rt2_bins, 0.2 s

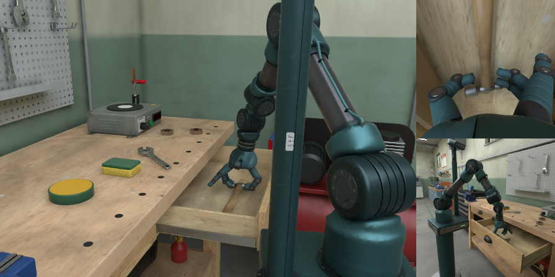R 511 271 32, 3 14 -99, 18 97 14, 38, tips 0 -30 128, 35 92 138, 12 27 130, -12 27 130, -35 90 139. Camera -709 246 562, 95 10 -28, 11 -99 1

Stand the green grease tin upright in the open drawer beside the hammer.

0 127 119 157 117 130 128 137 128 123 135 128 131 125 128 133 134 128 133 134 128 131 126
